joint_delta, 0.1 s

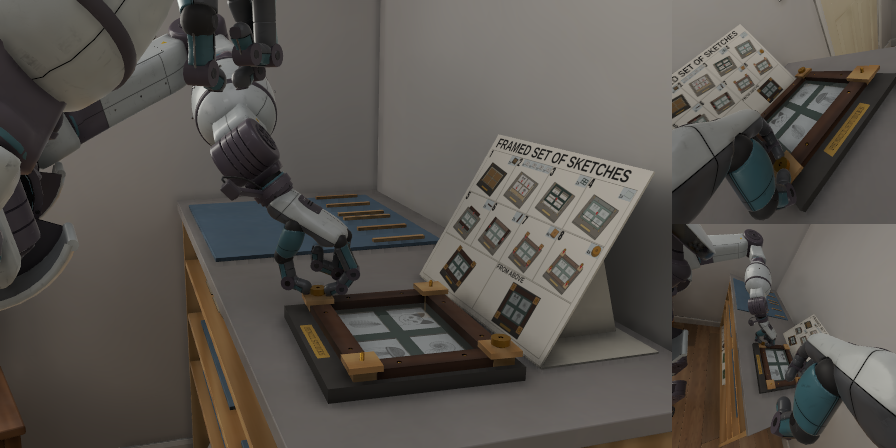R joints 140 98 -44 120 132 -103 -4, 343 -444 384, 0 0 -100, 71 71 0, 16, tips 24 32 133, 26 84 135, 8 55 93. L joints 152 27 -111 132 61 -61 87, 566 -90 42, 2 2 -100, -87 50 -1, 8, tips 25 -38 132, 26 -77 135, 9 -56 78. Torso joints 283. Base. Camera 167 -1109 427, 38 90 -24, 92 -39 0

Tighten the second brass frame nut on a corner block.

R500500500500500499500501t500500500m500500500 L501541479481543651278492t500495498i501507497m500500501 B500500500
